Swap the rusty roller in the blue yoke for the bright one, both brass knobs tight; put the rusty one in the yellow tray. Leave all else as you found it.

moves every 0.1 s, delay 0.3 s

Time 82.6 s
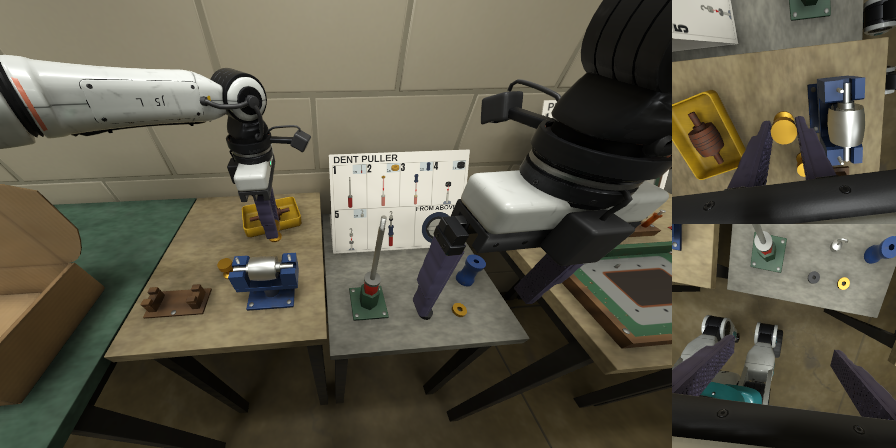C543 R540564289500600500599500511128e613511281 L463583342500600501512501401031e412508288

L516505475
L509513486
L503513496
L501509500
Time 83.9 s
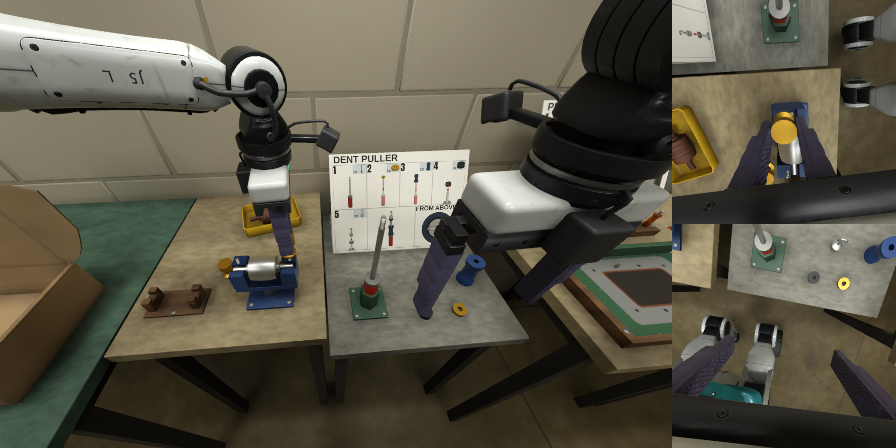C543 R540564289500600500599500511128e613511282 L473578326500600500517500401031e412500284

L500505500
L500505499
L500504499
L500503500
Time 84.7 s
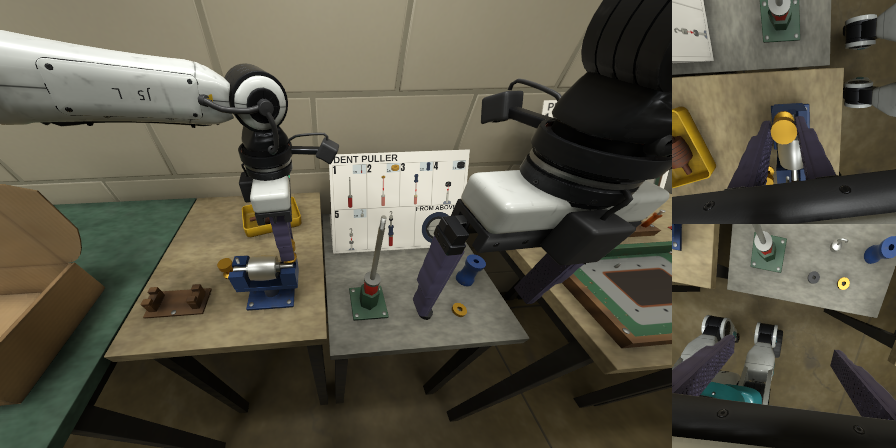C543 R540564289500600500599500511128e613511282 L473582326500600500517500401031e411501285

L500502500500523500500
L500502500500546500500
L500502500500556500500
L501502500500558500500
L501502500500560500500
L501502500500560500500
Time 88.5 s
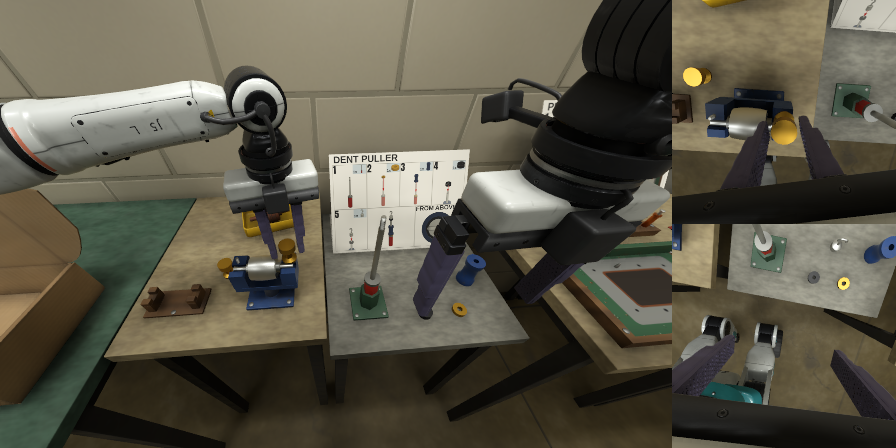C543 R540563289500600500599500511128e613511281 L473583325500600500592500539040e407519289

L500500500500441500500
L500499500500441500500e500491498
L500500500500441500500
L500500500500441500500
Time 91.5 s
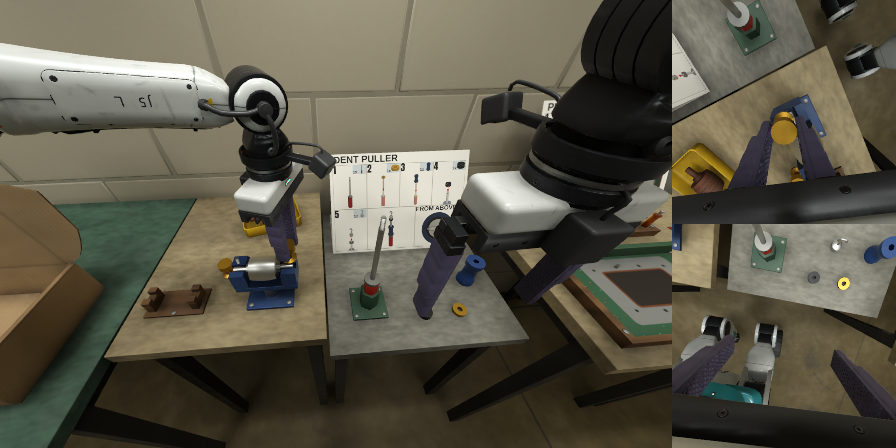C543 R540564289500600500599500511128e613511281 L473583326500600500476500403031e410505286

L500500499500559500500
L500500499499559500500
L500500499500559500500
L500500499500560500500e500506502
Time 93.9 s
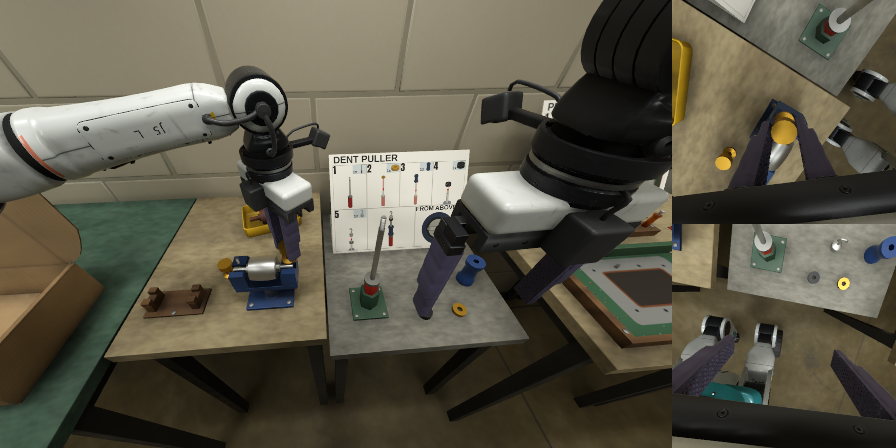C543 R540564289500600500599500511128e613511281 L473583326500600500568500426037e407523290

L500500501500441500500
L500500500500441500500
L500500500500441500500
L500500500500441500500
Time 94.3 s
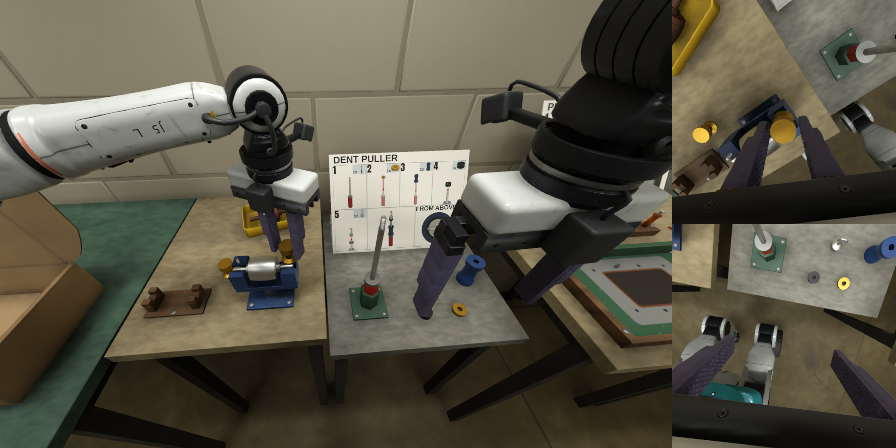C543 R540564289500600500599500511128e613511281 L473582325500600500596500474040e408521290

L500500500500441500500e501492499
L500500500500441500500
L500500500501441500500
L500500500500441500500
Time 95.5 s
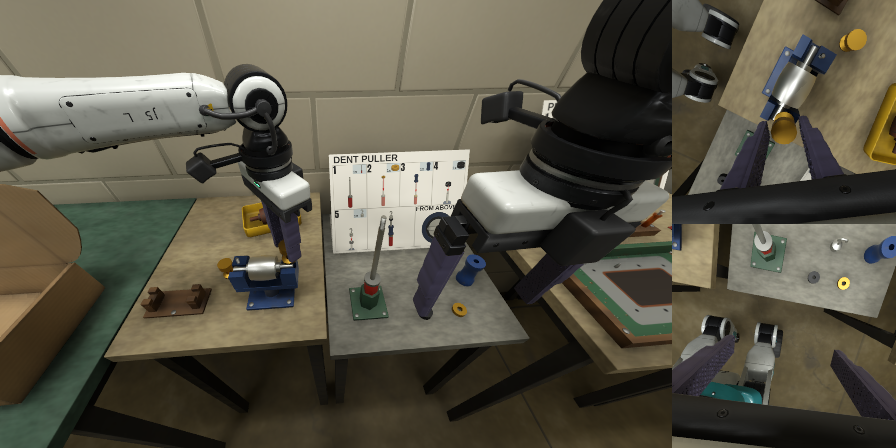C543 R540564289500600500599500511128e613511282 L473582326500600499426500567040e408513288

L500500500500441501500e504489498
L500500500500441500500
L500500499500441500500
L500500500500441500500
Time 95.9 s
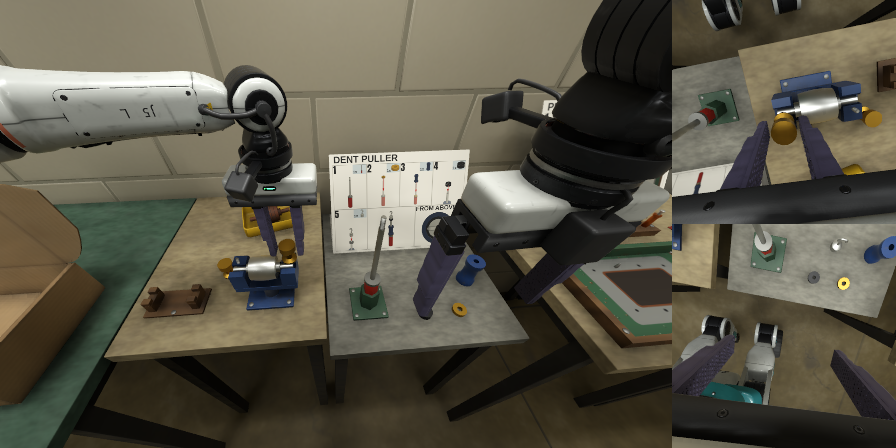C543 R540564289500600500599500511128e613511282 L473582325500600500401500485040e409511288

L501500500500441500500
L500500500500441500500e505487497
L500500500500445500478
L500499500500466500500
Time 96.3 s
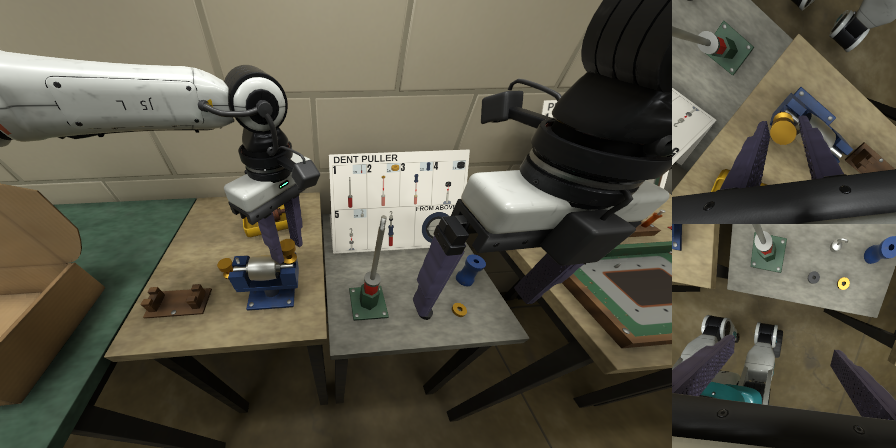C543 R540564289500600500599500511128e613511282 L473582325500600500449500414040e409506286

L500500500500488500500
L500500499
hold
hold
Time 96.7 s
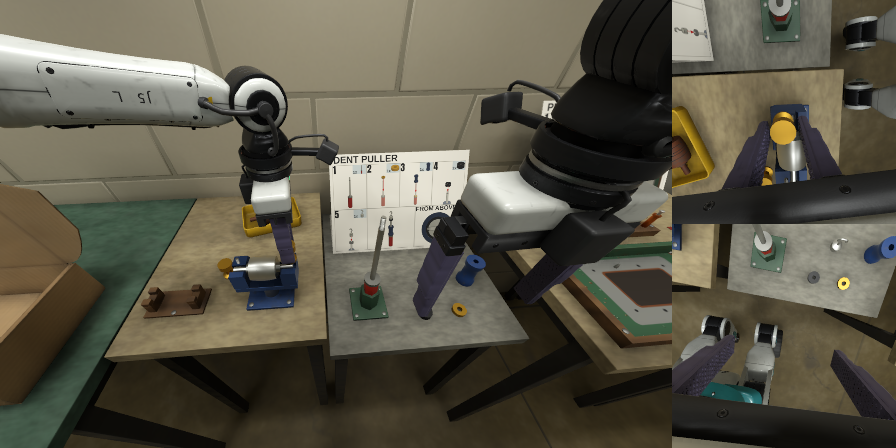C543 R540564289500600500599500511128e613511282 L473583326500600500520500402032e411502285

L500500499499525500500
L500500499499549500500
L500500499500559500500
L500500499500559500500
L500500499499559500500
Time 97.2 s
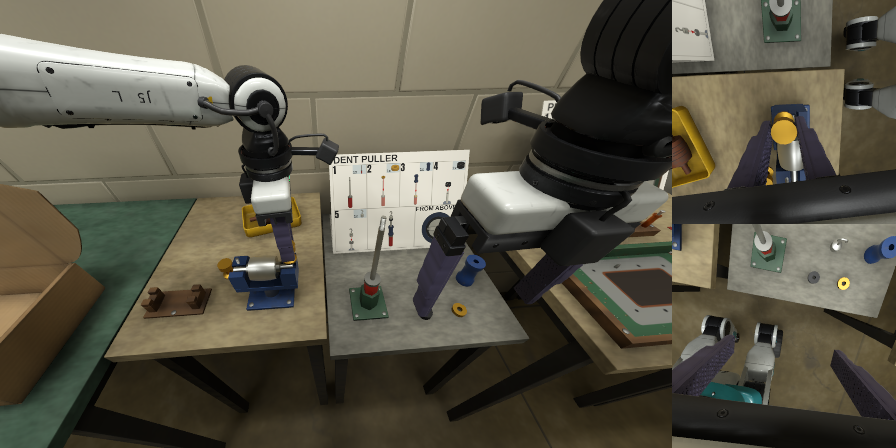C543 R540564289500600500599500511128e613511281 L473583326500600500508500400031e411503285

L500500499499559500500
L500500499500559500500
L500500499499559500500e499505501
L500500499499559500500
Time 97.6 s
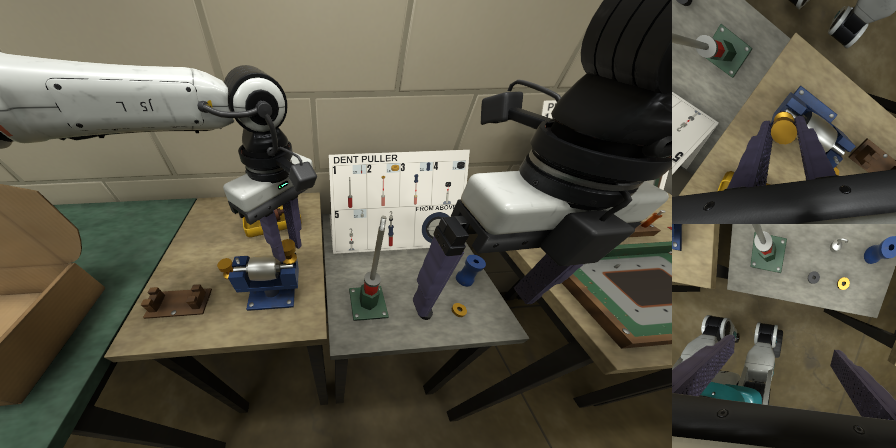C543 R540564289500600500599500511128e613511281 L473583326500600500428500431031e409508287

L500500499500559500500
L500500499500559500500
L500500499499559500500
L500500499499560500500
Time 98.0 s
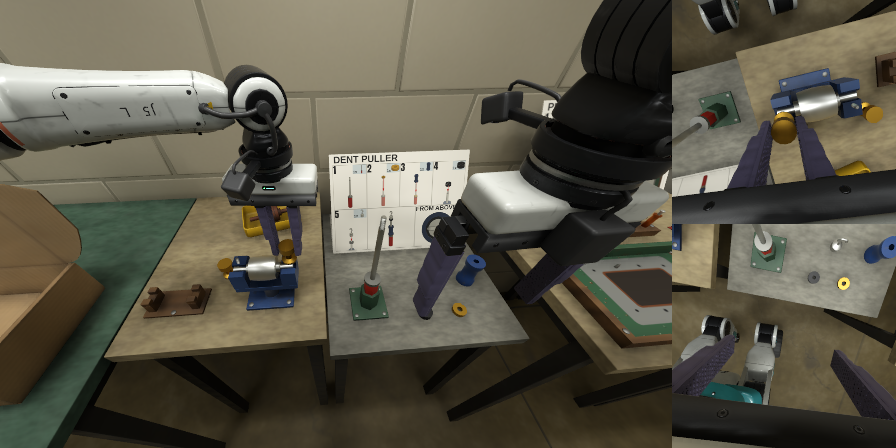C543 R540564289500600500599500511128e613511281 L473582326500600500401500512031e408511288

L500500499500560500500
L501500499499559500500
L501500499499559500500
L501500499499559499500e501502501
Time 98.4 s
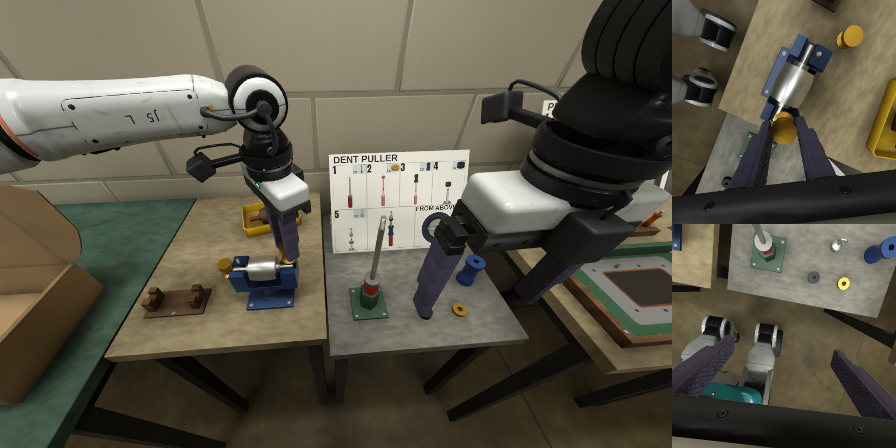C543 R540564289500600500599500511128e613511281 L473583326500600500447500585031e408515289

L500500499499559500500
L500499499499559500500
L500499499499556500500
L500499499499543500500
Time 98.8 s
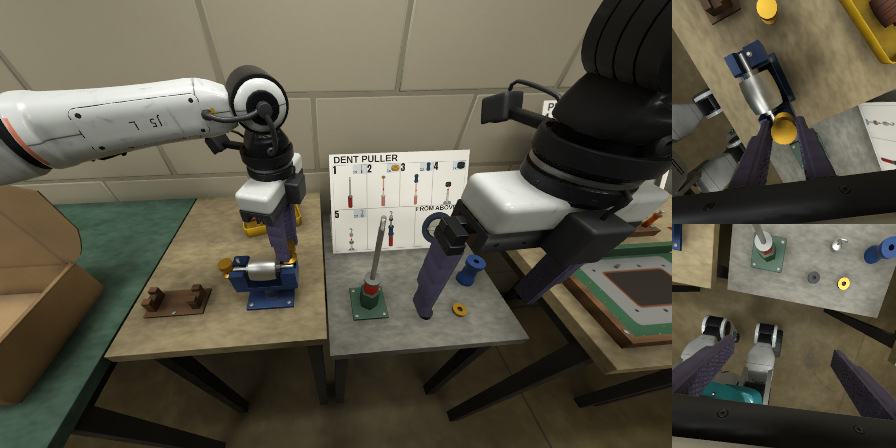C543 R540564289500600500599500511128e613511281 L473583326499600500522500598031e408517289

L500499499499528500500
L500499499499521500500
L500499499499520500500
L500499499499519500500
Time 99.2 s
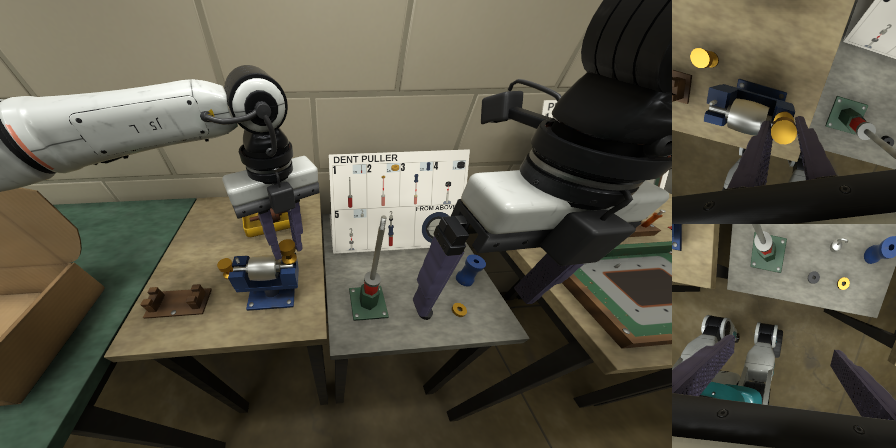C543 R540564289500600500599500511128e613511281 L473583326500600500590500544031e407520289

L500499499499522500500
L500499499499536500500
L500499499499550500500
L500499499499557500500
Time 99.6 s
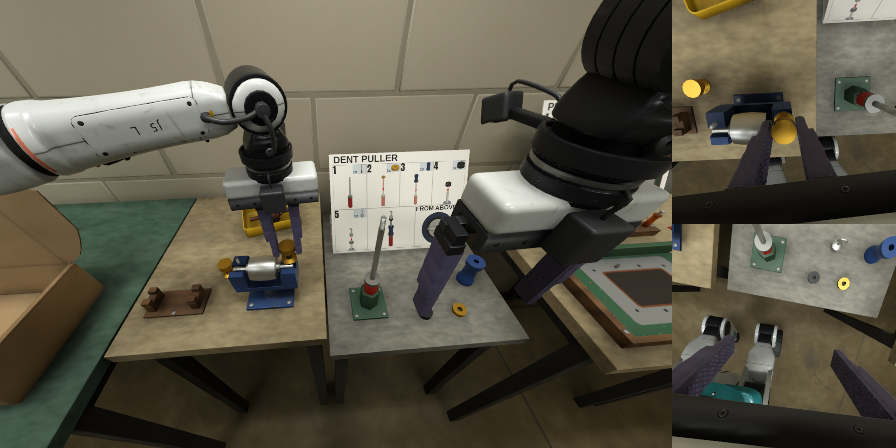C543 R540564289500600500599500511128e613511281 L473583326500600500599500514031e407521289

L500499499499555500510
L500499499500535500509
L500499499500509500500
L500499499499478500500e502493500
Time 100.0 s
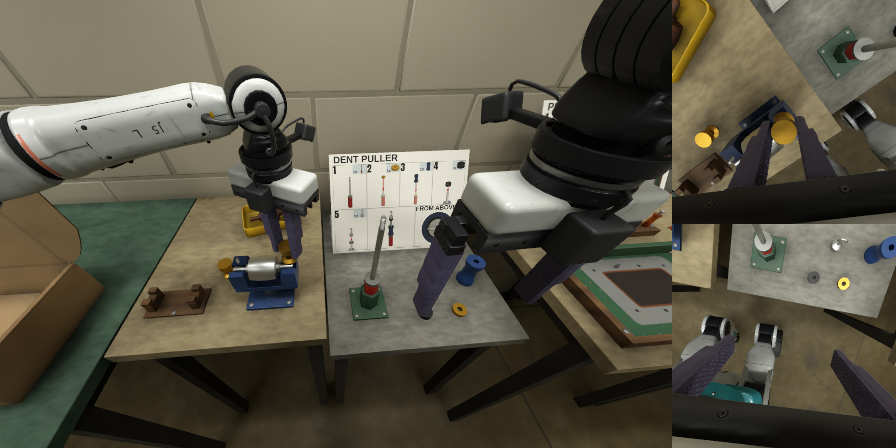C543 R540564289500600500599500511128e613511281 L473583326500600500586500449031e407523290

L500499499499453500500
L500500500500442500500
L500501500500440500500
L500500500500441500500
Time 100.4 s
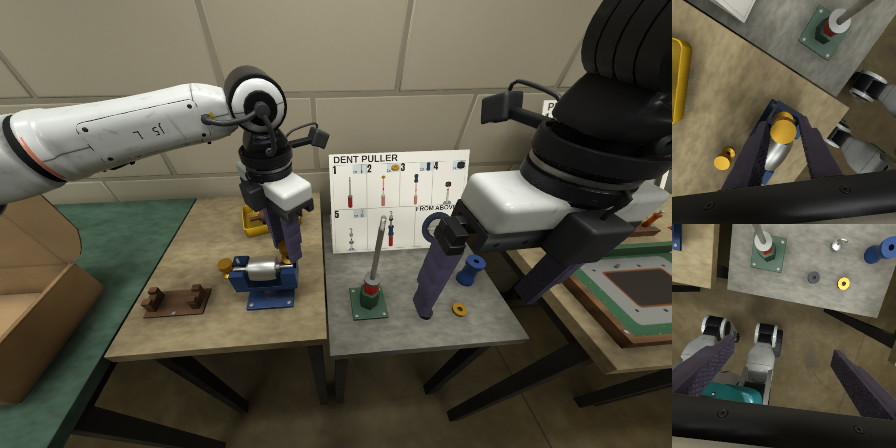C543 R540564289500600500599500511128e613511281 L473583325500600500576500435040e407522290

L500500500500441500500
L500500500500441500500
L500500500500441500500
L500500500500441500500e501492499
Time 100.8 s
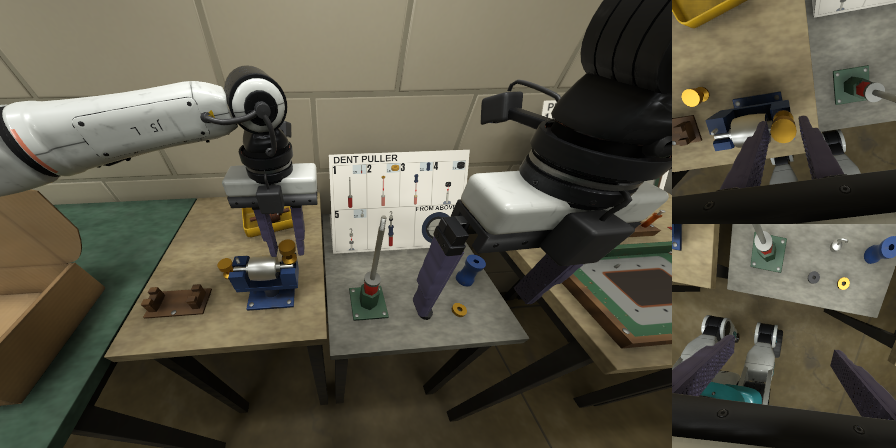C543 R540564289500600500599500511128e613511282 L473583325500600500599500517040e407521290

L500500500500441500500
L500500500500441500500
L500500500500441500500
L500500501500441500500
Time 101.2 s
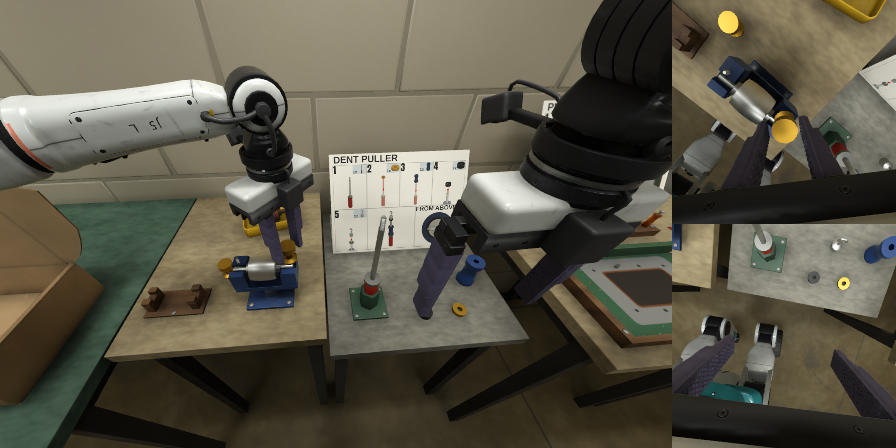C543 R540564289500600500599500511128e613511282 L473583325500600500549500587040e407518289

L500500500500441500500
L500500500500441500500e501491498
L500500500500441500500
L500500500500441500500
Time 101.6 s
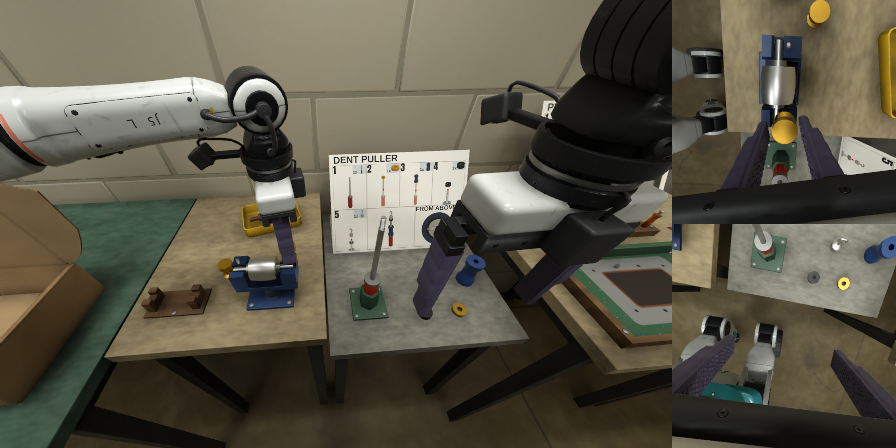C543 R540564289500600500599500511128e613511282 L473583326500600500463500593040e408516289

L500500500500441501500
L500500500500441501500
L500500500500441500500e502489497
L500500500500441500500
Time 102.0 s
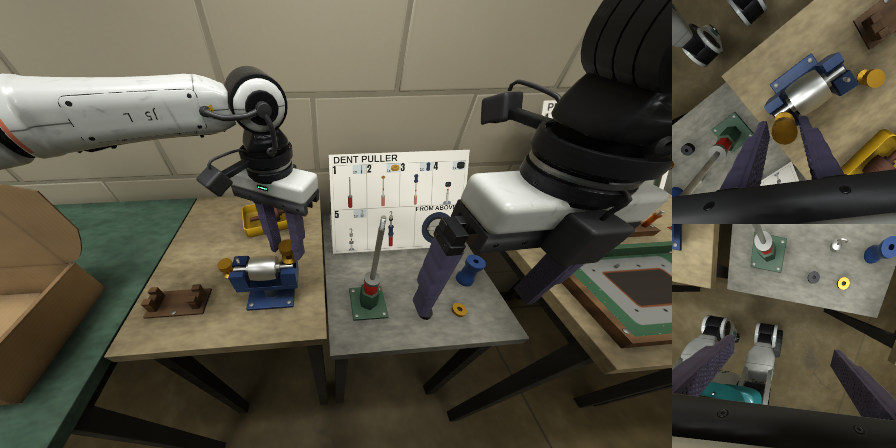C543 R540564289500600500599500511128e613511282 L473583325500600499404500530040e408513288

L500500500500441500500
L500500500500441501500
L500500499500441501500
L500500500500441501500
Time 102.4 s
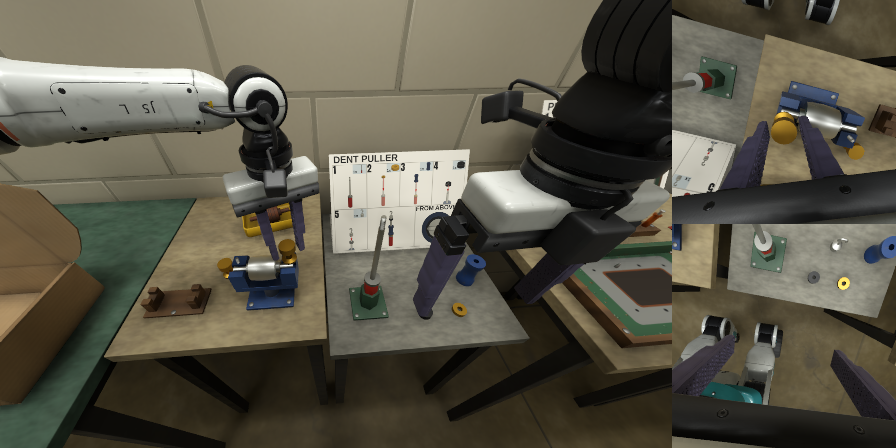C543 R540563289500600500599500511128e613511282 L473583326500600499417500444040e409508287

L500500500500445500478
L500500500501465500500
hold
hold
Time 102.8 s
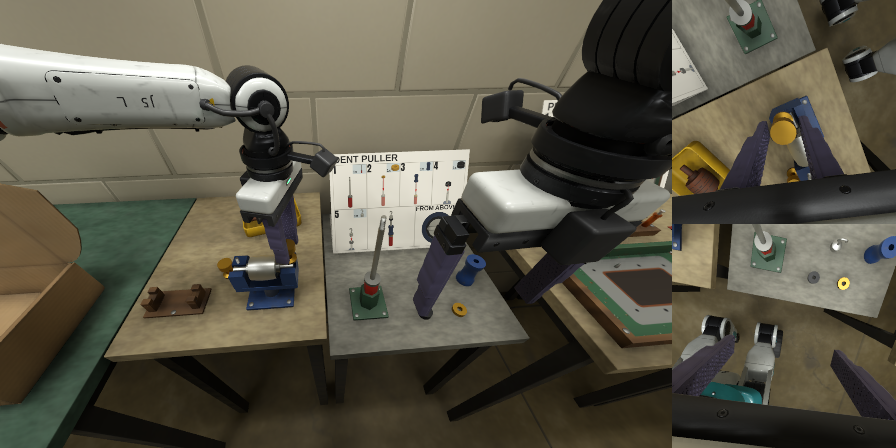C543 R540563289500600500599500511128e613511282 L473583325500600499491499400040e410504286

hold
L500500499499500500500
hold
hold
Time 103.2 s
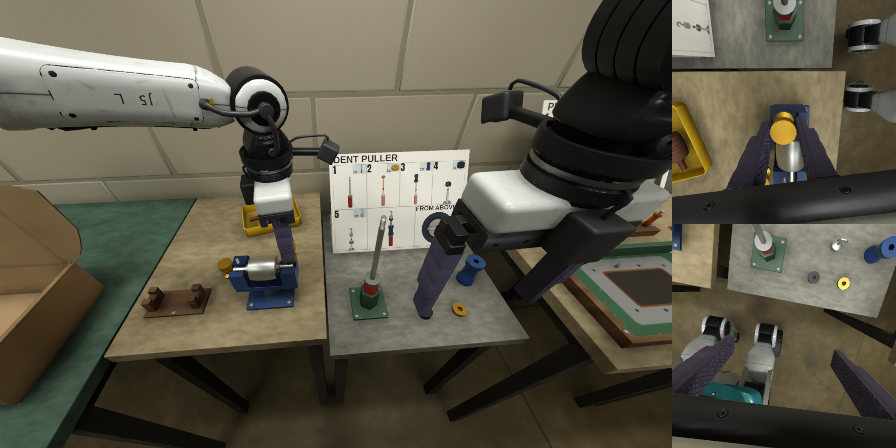C543 R540563289500600500599500511128e613511281 L473583326500600500522500402031e411503285

hold
hold
L500500499499525500500
L500500499499550500500
L500500499499558499500
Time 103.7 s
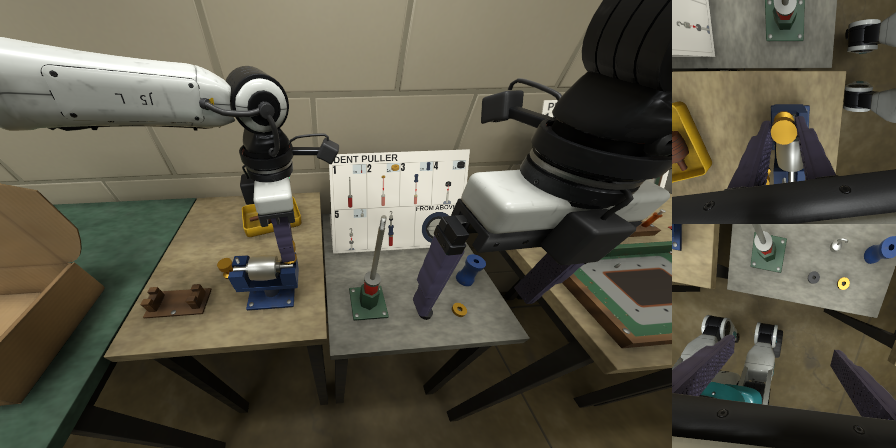C543 R540563289500600500599500511128e613511281 L473583326500600500522500402031e411503286

L500499499499559499500e497508502
L500499499499559500500
L500499499500559500500
L500499499500559500500
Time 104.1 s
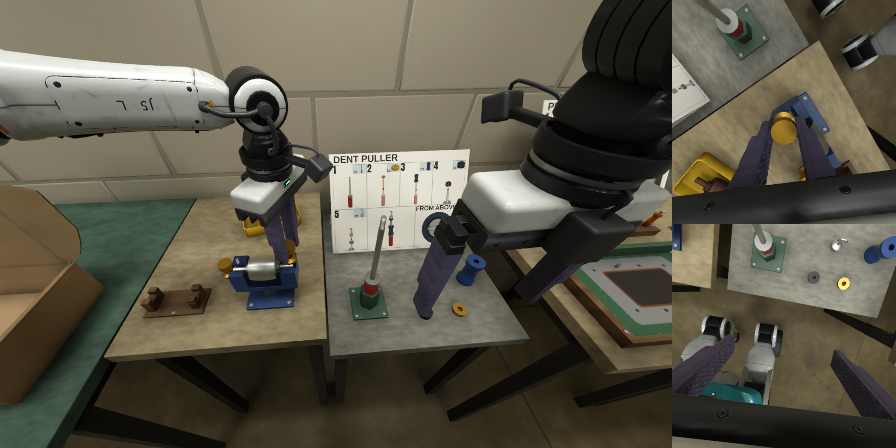C543 R540563289500600500599500511128e613511281 L473583326500600500455500411031e409506286

L500499499500559500500
L500499499500559500500
L500499499499559500500
L500499499499559500500e500506502
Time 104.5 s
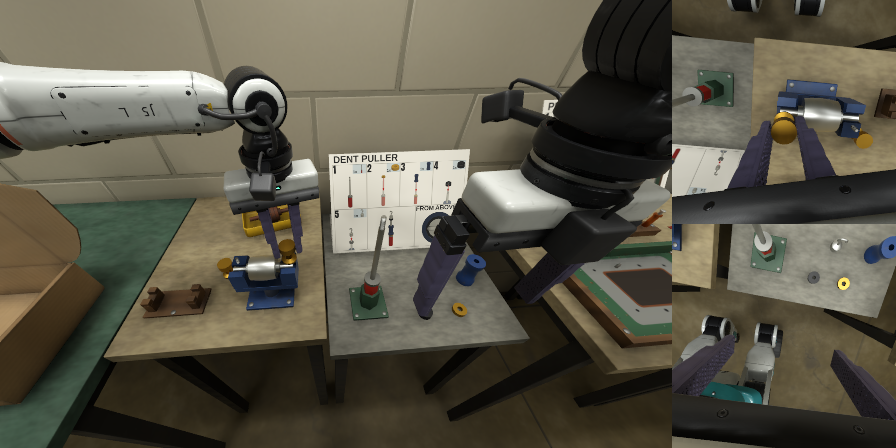C543 R540563289500600500599500511128e613511281 L473583326500600500402500479031e408510287

L500499499500557500500
L500499499500543499500
L500499499500528500500
L500499499500521500500
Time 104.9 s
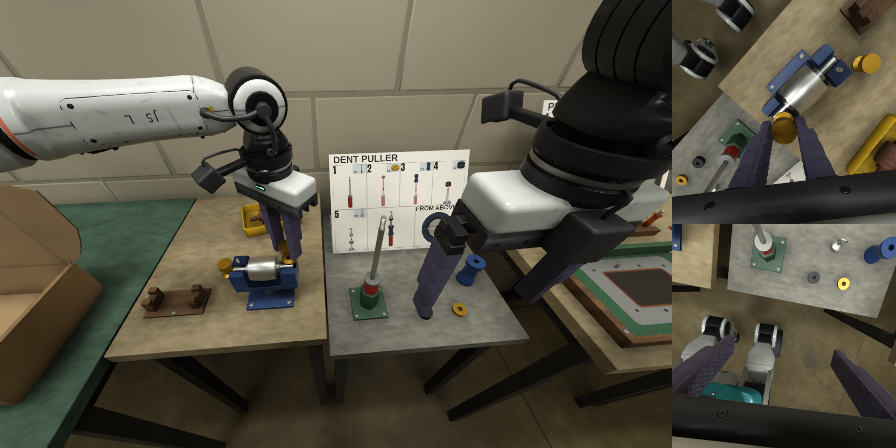C543 R540564289500600500599500511128e613511281 L473583326500600500422500563031e408514288

L500499499499520500500
L500499499499519500500
L500499499500522500500
L500499499500536499500
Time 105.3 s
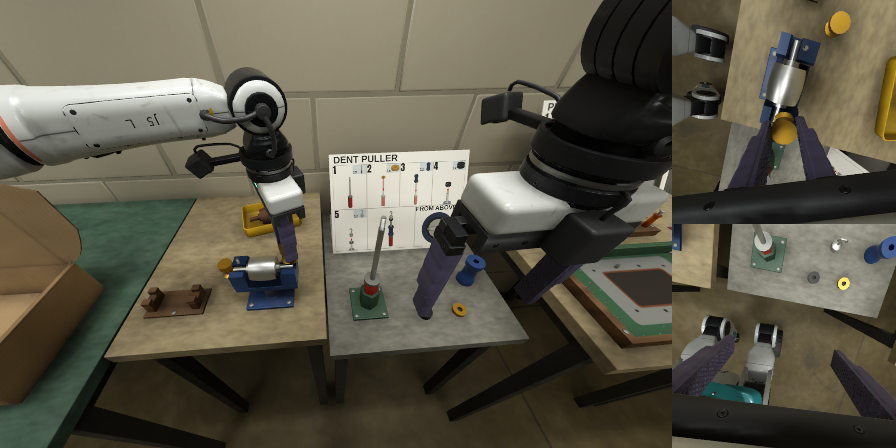C543 R540564289500600500599500511128e613511281 L473583326500600500456500590031e407516289

L500499499499551499500
L500499499499557500500e501503501
L500499499500559500500
L500499499499559500500
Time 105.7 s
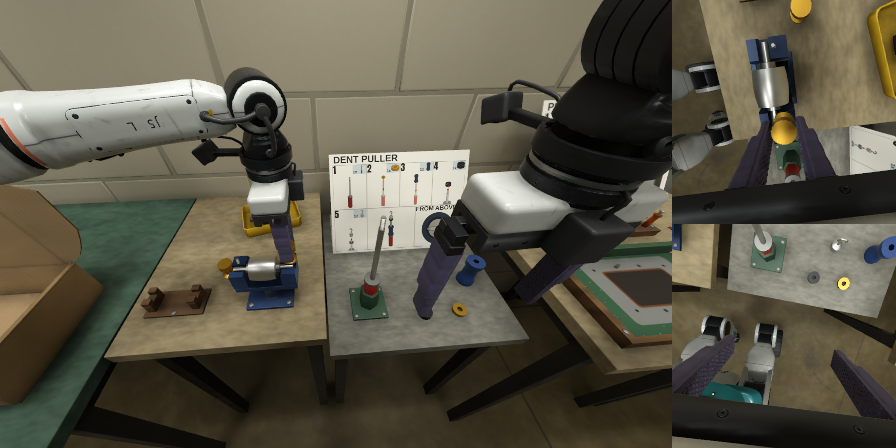C543 R540564289500600500599500511128e613511281 L473583326500600500501500600031e407517289

L500499499499556500500
L500499499499543500500
L500499499499528500500
L500499499500521500500
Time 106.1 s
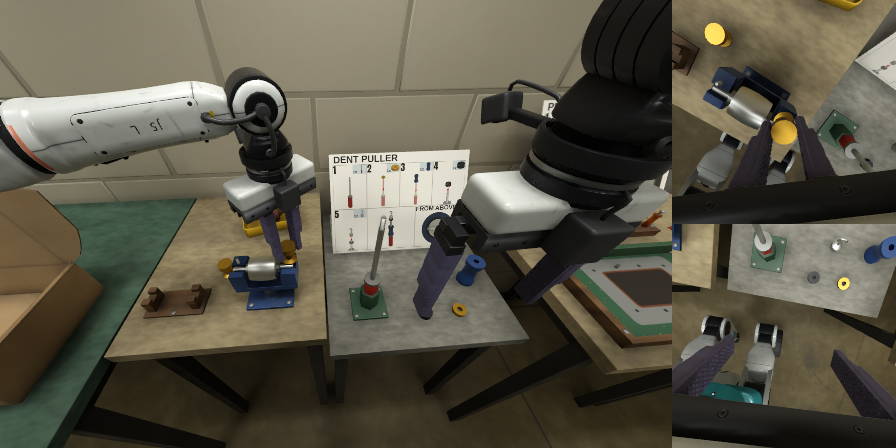C543 R540564289500600500599500511128e613511281 L473583326500600500577500563031e407519289

L500499499500520500500
L500499499499519500500
L500499499500522500500
L500499499500536500500
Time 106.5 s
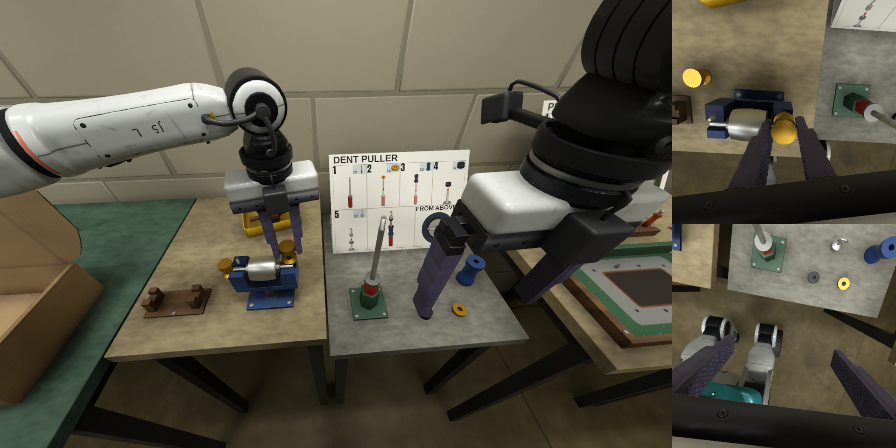C543 R540564289500600500599500511128e613511281 L473583326500600500597500524031e407521290

L500499499500548500500
L500499499500541500500e500500500
L500499499500528500500
L500499499500521500500
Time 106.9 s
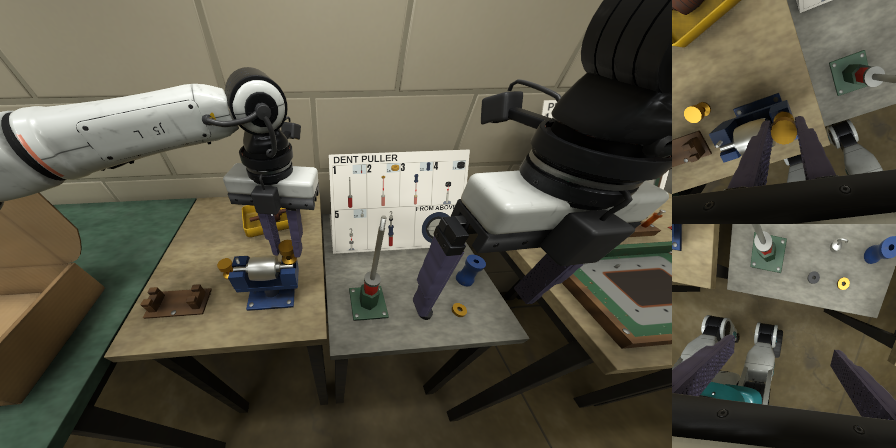C543 R540564289500600500599500511128e613511281 L473583326500600500598500479031e407522290

L500499499499519500500
L500499499500519500500
L500499499500518500510
L500499499500512500509
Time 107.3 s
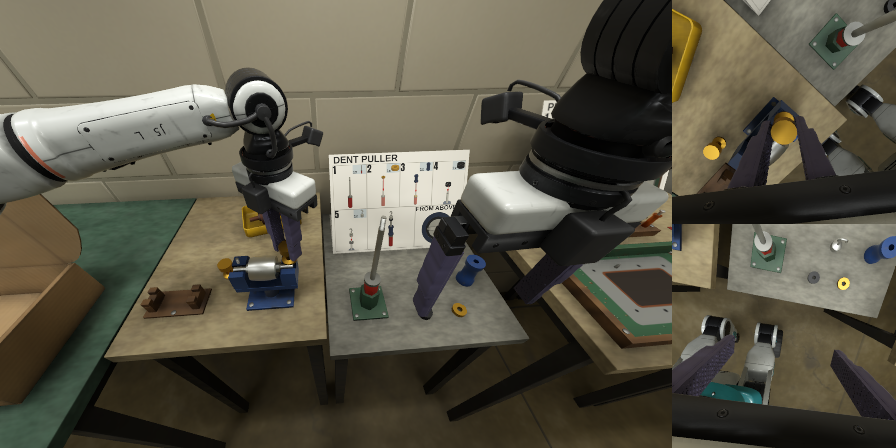C543 R540564289500600500599500511128e613511281 L473583326500600500580500440031e407523290

L500499499500501500500
L500499499500481500500
L500500500500462500500
L500500501500450500500
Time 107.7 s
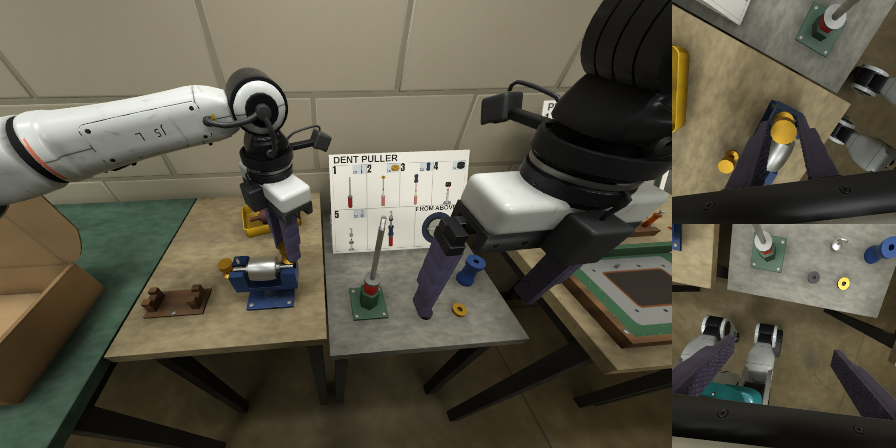C543 R540564289500600500599500511128e613511281 L473583325500600500566500424041e407523290

L500500501500444500500e500494499
L500500500500441500500
L500500500500441500500
L500500500500441500500
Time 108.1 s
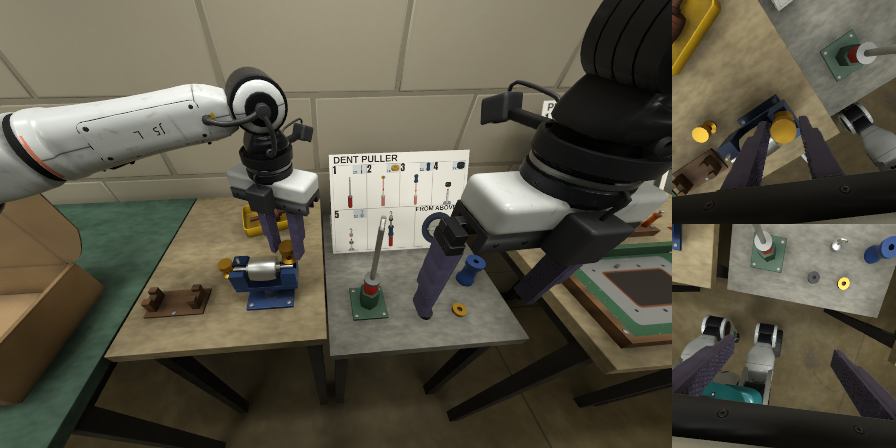C543 R540564289500600500599500511128e613511282 L473583326500600500597500474040e407523290

L500500500500441500500
L500500500500441500500e501492499
L500500500500441500500
L500499500500441500500
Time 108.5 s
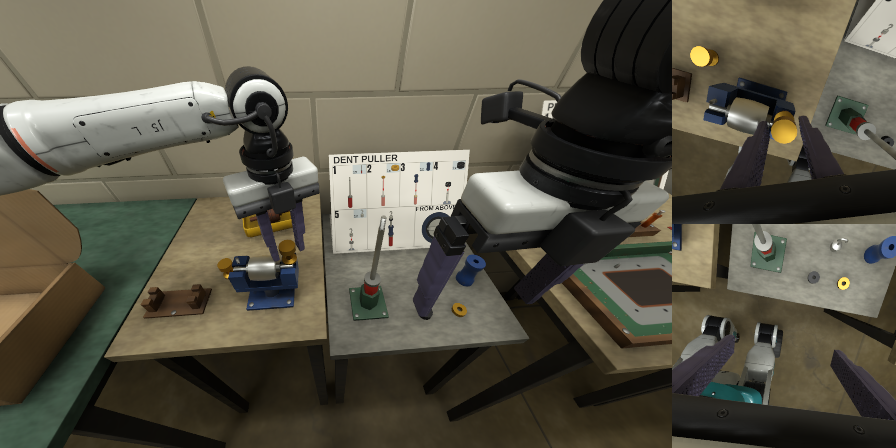C543 R540564289500600500599500511128e613511282 L473583326500600500581500559040e407520290

L500500499500442500500
L500500500500446500500
L500500500500454500478
L500500501500473500500
